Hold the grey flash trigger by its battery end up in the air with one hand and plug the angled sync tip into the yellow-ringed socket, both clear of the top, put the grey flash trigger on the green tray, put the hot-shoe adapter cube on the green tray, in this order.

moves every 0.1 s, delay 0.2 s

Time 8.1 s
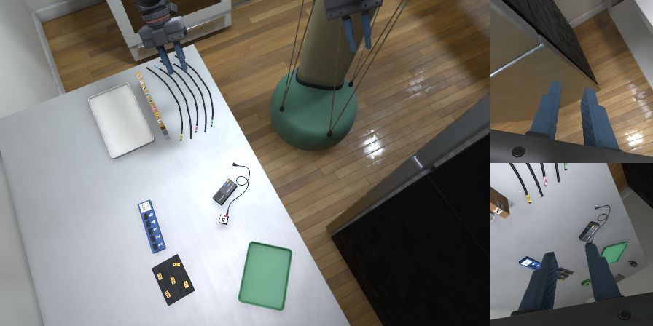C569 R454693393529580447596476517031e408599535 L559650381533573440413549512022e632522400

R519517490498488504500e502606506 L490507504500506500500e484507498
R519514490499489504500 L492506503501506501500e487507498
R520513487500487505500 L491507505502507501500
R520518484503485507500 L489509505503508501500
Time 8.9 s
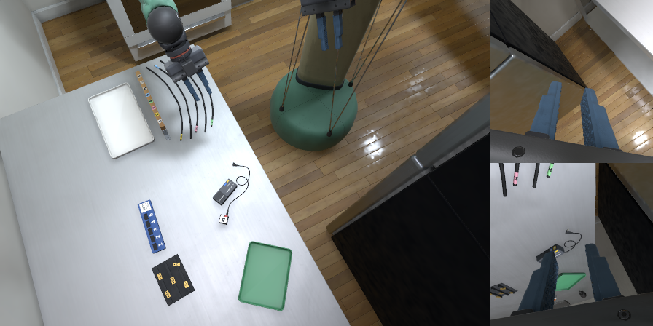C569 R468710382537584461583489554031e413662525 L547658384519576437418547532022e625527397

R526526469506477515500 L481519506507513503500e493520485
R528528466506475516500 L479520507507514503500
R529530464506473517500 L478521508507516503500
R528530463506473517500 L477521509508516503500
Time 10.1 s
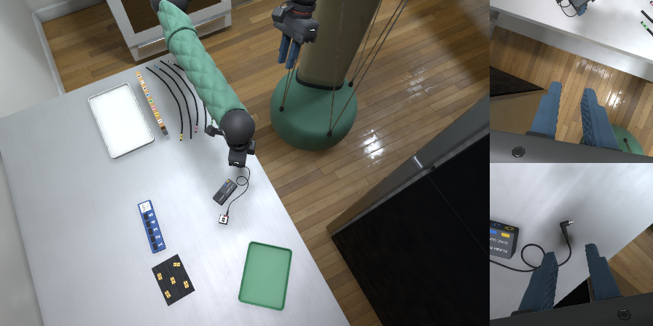C569 R494740346501600500511500599031e441688461 L523680391484590459445526579022e623548382

hold
L502498500
hold
hold
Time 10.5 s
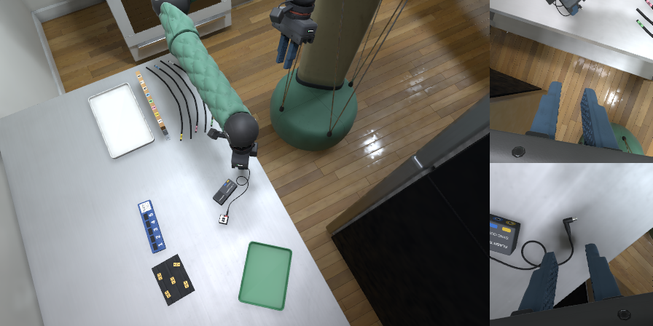C569 R495741345500600500510500599031e441688460 L523680391483590459445526580022e623549382

hold
R502496502 L503497502
hold
R501497501
hold
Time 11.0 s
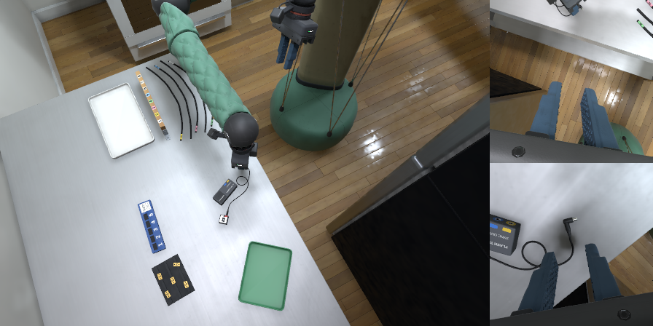C569 R495740346500600500511500599031e441688460 L523680391483590459445526580022e623548382

hold
hold
L501499502e506520486
Le512534477
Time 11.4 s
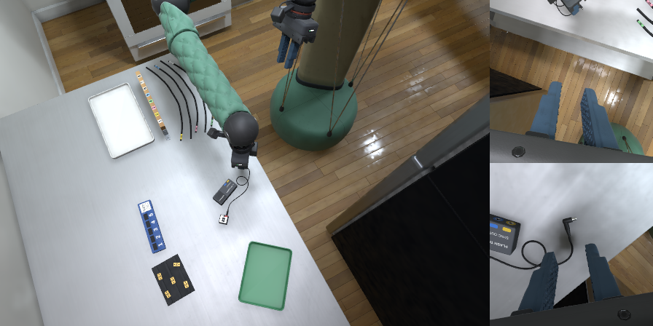C569 R495740346500600500511500599031e441688460 L523680391483590459445526580022e623548382

Le517541473
Le516542475
Le514543477
Le514543479
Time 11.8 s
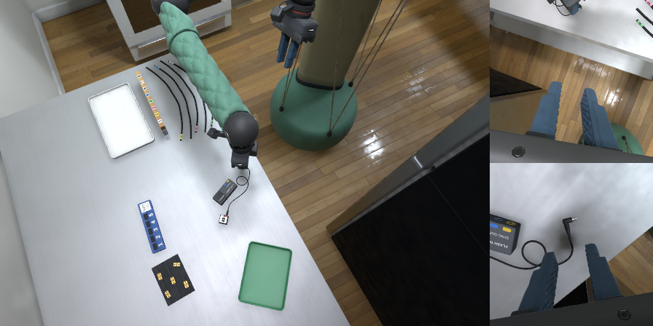C569 R495740345500600500511500599031e441688460 L523680391483590460445525580022e630561373

L501499499
hold
hold
hold
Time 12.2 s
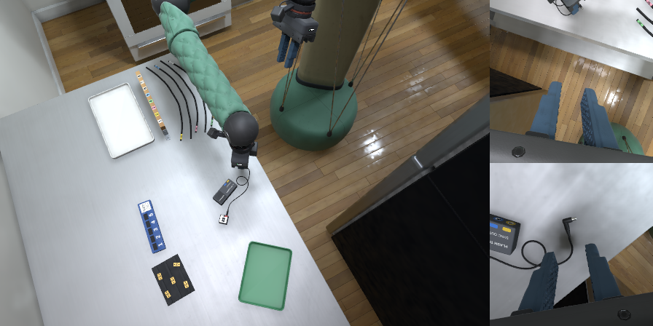C569 R495740345500600500510500599031e442688460 L523680391483590459445526579022e631563372

hold
R501500501 L498496503500500499500
R500502501 L494493505501500497500
R500505501 L487489508503501495500
R499508502500499500500 L481484511505501493500
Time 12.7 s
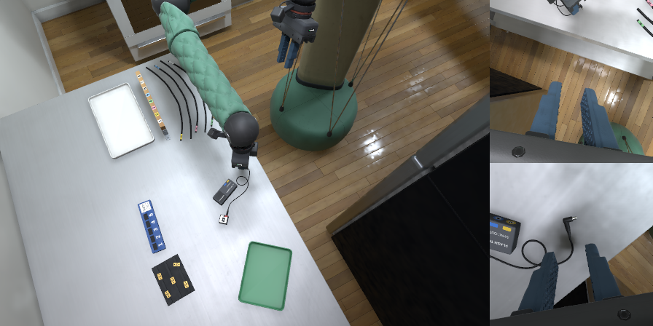C569 R495741345500600500511500599031e441688460 L522679392484590460445526580022e629562373

R499510502 L475479514506501490500
R499511502 L471476516507501488500
R500510501 L470475517507501488500
R501509501 L471475517507502488500e465506511
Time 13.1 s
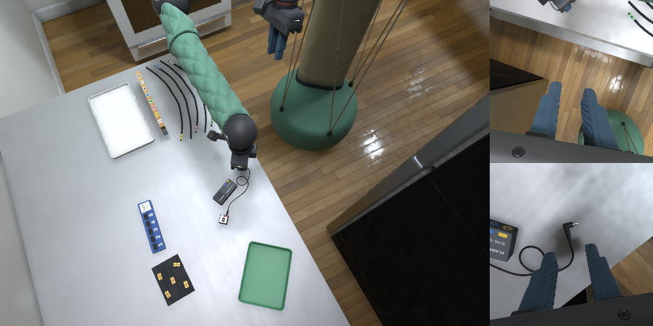C569 R494745346500600500510500600031e442689461 L513673396495594466450527582022e619561377

R502507500 L474477515507502490500e466507511
R502505501 L478480513506501491500
R502503501 L485485509504500494500
R501501501 L492490506502500496500
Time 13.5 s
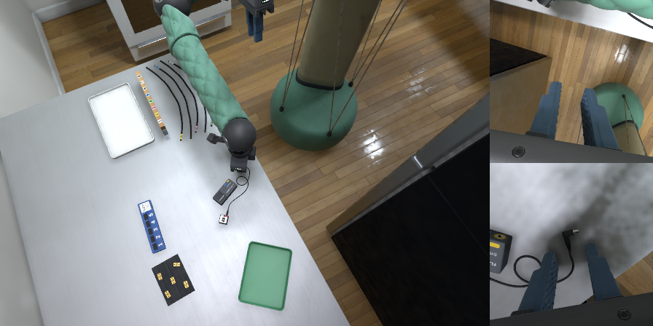C569 R494749346500600500510500600031e443691461 L501664402509597476456525586022e606561382

L497495503
hold
hold
hold
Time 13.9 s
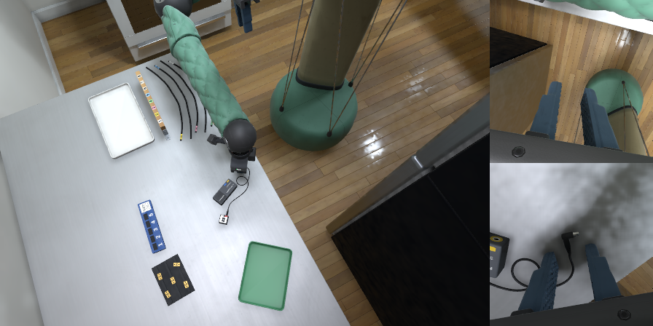C569 R494750346500600500510500600031e443691461 L497660404515597479457525587022e603561383

R501498500500500500470 L500500503500504501500
L497503506500509502500
L493507511499516503500
R501498501499500501500 L489511515499523505500e493514497
L486515519499530507500e494516496
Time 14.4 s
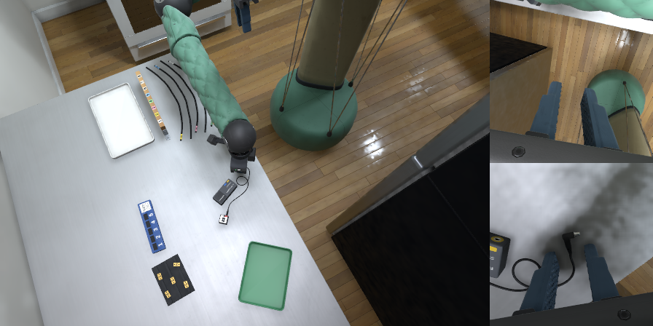C569 R494750346500600500510500600007e443691461 L496662405511597478464525590022e603563382

L483517522498535508500
L482518524498537508500
L482517524499536508500e497525491
L483517524499537508500
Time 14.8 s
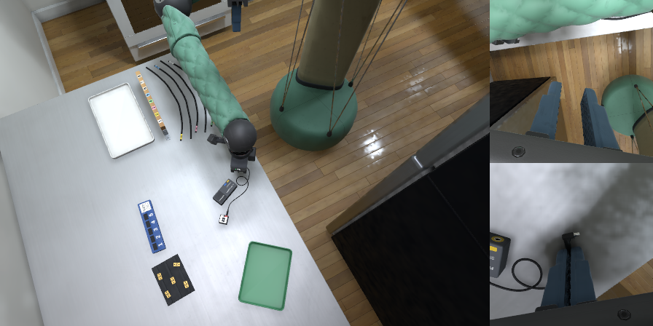C569 R494750346500600499510501600003e443691462 L489669413492596475504525597022e601568381

L483517525499537508500
L484516523499534507500
L487513520499528506500e497525493
L491509516499521505500
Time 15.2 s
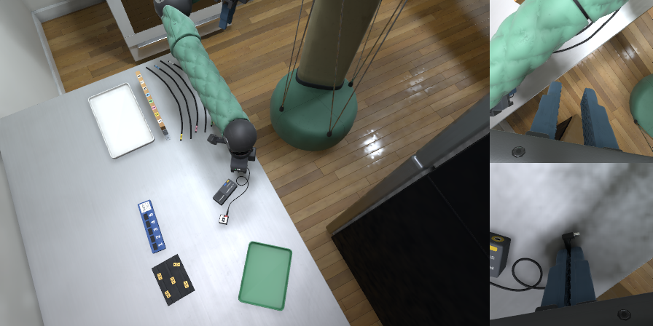C569 R494750346500600499510501600003e443691461 L481676422471594484549529582022e601577377

L495505511499513504500
R502498501 L499501506500506502500
hold
hold
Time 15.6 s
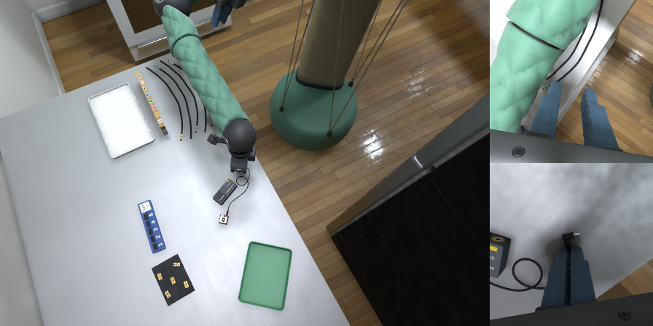C569 R494750346500600499510501600003e443691462 L477680428462592491567534566022e601581376

L502499501500500500500
hold
L501499501e502522493
Le506539487
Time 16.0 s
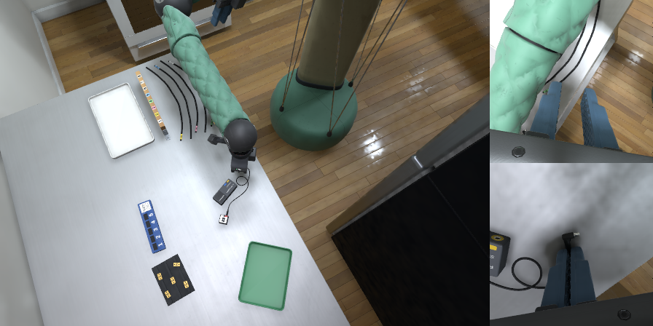C569 R494750346500600499510501600003e443691461 L477680428462592492567534566022e601582376

Le507547486
Le506548488
Le504548491
Le504547493
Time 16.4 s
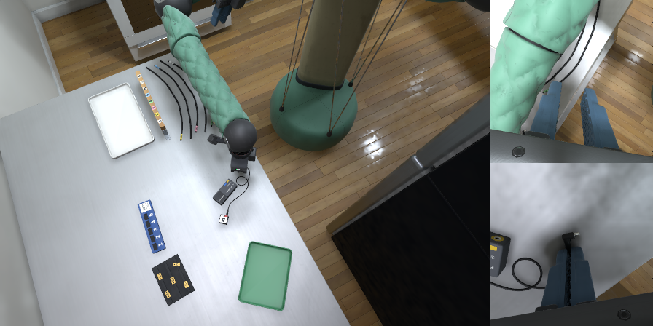C569 R494750345500600499510501600003e443691461 L477680428462592492567534566022e604597371

Le505547494
Re504501496 Le504549496
Le504550498
Le503549500
